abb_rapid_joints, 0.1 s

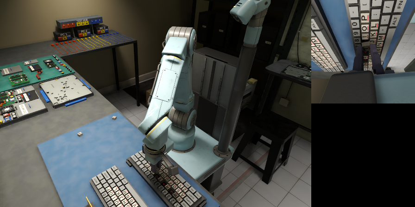R joints -19 8 13 118 -20 64 96, 384 191 929, -1 -1 -100, -98 -18 1, 15. Torso joints 376. Camera 672 555 1508, -52 -65 -56, -79 62 1
MoveAbsJ [-18.7,8.3,13.3,118.4,-20.0,63.6,95.7], vmax, fine, tool0;
g_MoveTo 14.8;
Set_torso [375.6];

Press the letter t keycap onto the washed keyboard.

MoveAbsJ [-22.8,11.3,13.6,116.2,-20.2,62.2,108.8], vmax, fine, tool0;
g_MoveTo 12.0;
